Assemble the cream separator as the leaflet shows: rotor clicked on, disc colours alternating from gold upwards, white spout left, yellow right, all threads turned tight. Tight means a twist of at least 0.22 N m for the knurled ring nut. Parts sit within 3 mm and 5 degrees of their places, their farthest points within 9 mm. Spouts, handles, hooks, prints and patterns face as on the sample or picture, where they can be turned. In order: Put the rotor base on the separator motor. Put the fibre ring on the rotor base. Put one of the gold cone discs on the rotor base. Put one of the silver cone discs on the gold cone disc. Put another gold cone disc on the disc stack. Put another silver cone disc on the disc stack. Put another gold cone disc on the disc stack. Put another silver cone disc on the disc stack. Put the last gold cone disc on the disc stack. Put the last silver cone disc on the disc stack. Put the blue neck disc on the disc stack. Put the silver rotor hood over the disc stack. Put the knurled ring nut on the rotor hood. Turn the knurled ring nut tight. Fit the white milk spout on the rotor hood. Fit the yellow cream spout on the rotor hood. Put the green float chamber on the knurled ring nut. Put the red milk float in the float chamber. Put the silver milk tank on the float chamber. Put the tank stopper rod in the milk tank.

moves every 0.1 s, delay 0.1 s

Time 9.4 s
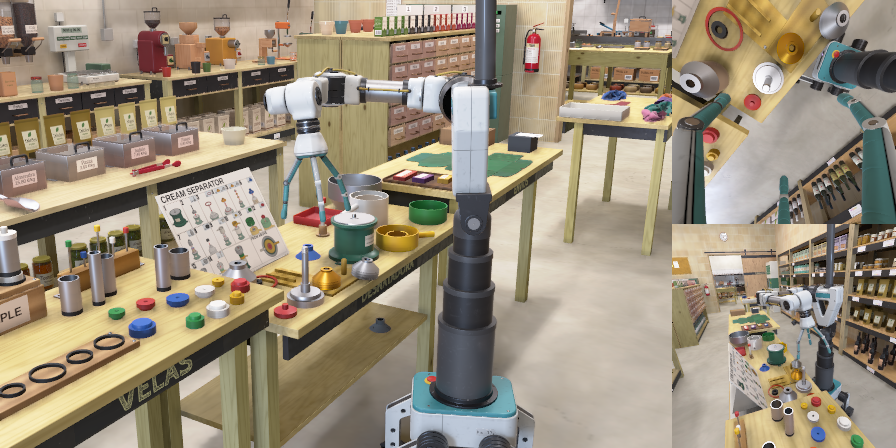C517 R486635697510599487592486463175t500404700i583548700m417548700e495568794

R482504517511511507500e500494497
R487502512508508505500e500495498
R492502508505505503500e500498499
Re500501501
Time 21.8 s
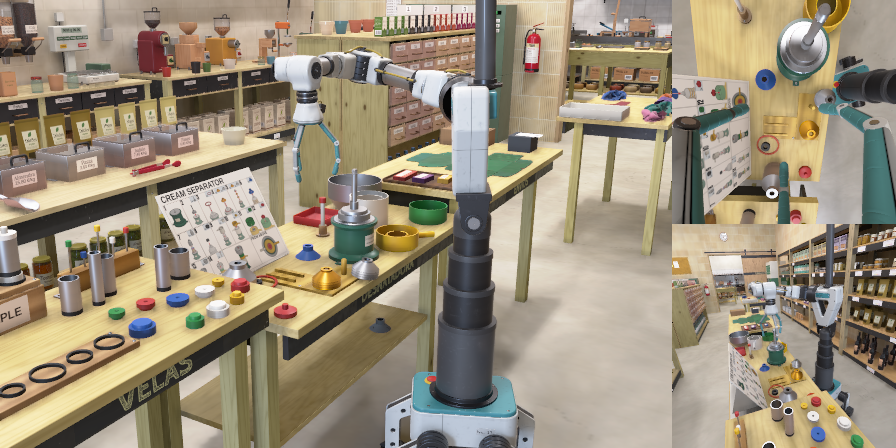C517 R479626763504600504552501415120t500434699i557533700m442533699e517556839

R468548468501516501500
R469551469502516502500
R471553470502515502500
R472554471502515502500e480526464
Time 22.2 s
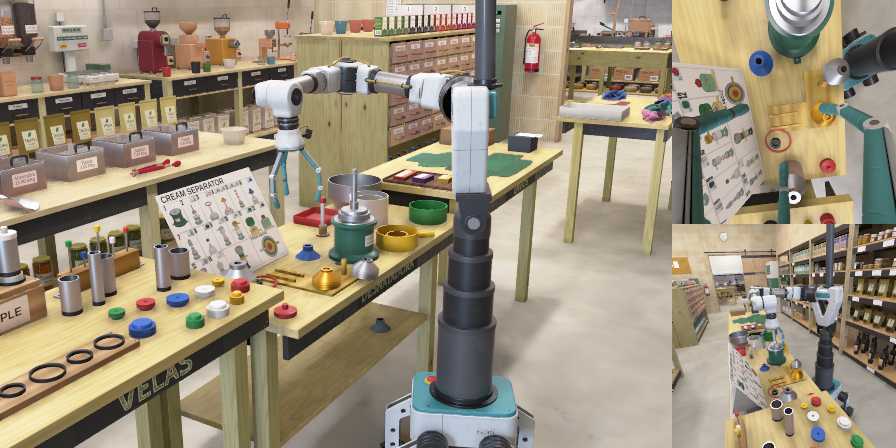C517 R467643752505600505535503406120t500434699i558533700m442533699e506563826

R473555472502516502500e482527463
R473554472502515502500
R473555472502514502500
R473555473501511501500
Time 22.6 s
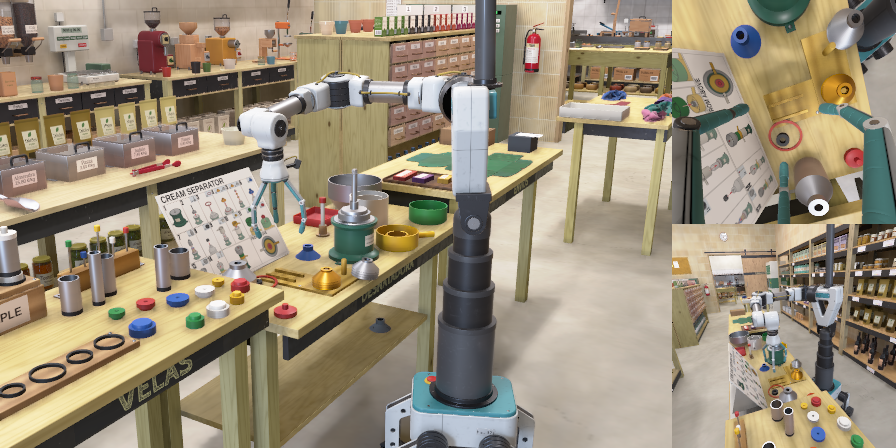C517 R457662742505600507517507402120t500434699i558533700m442533699e499572811

R474554474
R477550477500503501500
R484540483
R491529490
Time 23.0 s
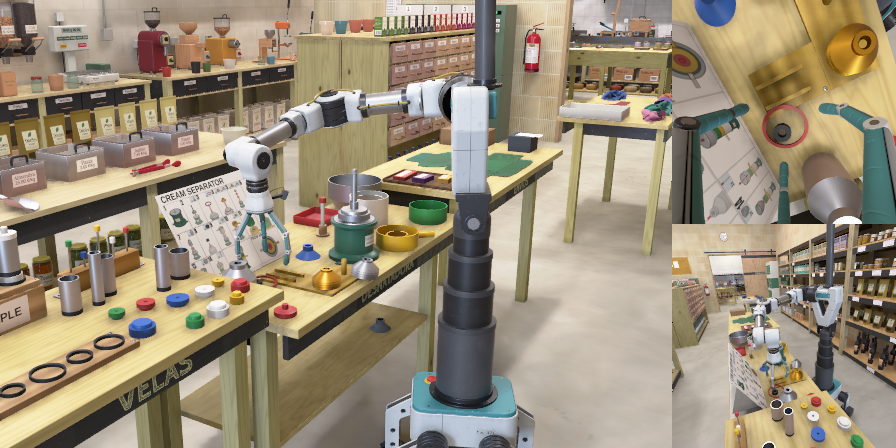C517 R447683733506599508507508401120t500434699i558533700m442533699e496587793

R497515495
R499506498
hold
R501500499
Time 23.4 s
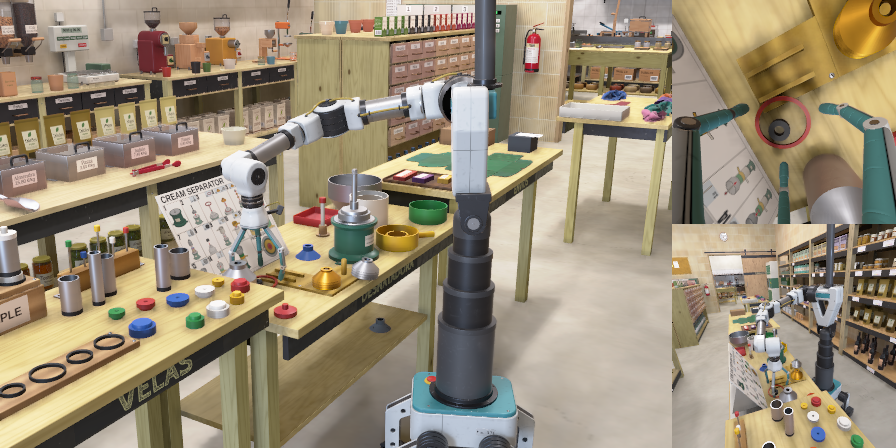C517 R445689731505600508507508401120t500434699i558533700m442533699e496589791

hold
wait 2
R501508501500501500500t500506500i495497500m505497500
R501516502500502500500t500511500i490495500m510494500
R501517502500503500500t500512500i490494500m511494500
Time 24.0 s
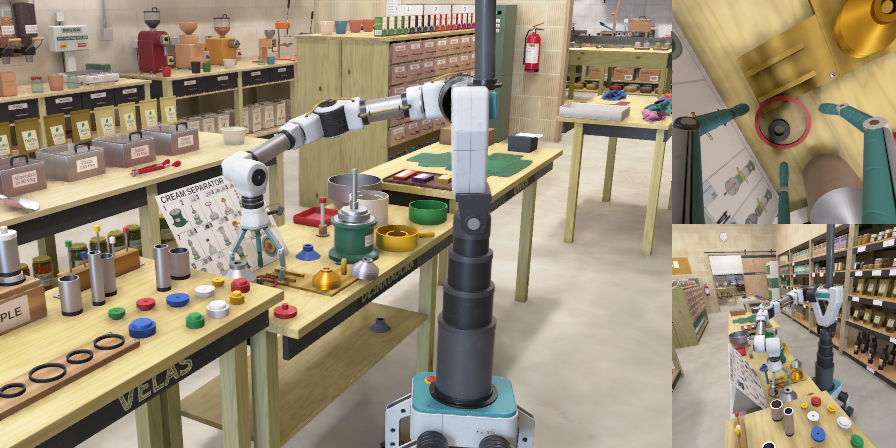C517 R445690731505600508506507400118t500435699i557533700m443533699e496590791

R500511501500503501500t500502500i498499500m503498500
Rt500507500i491495500m509495500
Rt500504500i496498500m503498500
R501500499t500505500i494496500m506496500
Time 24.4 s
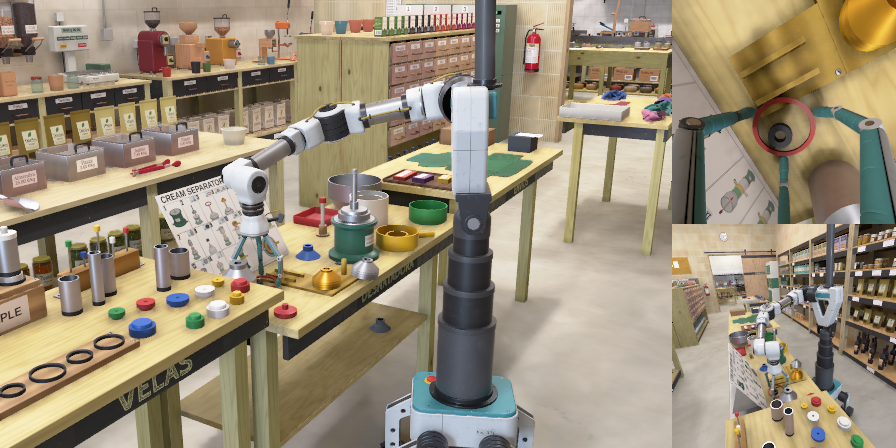C517 R445695732505600507503507400094t500446700i547527700m454527699e496592791

Rt500506500i492495500m509495500
hold
Rt500508499i490494499m509495499
hold
Rt500508499i490494499m509495499
Rt500507500i490494500m509495500
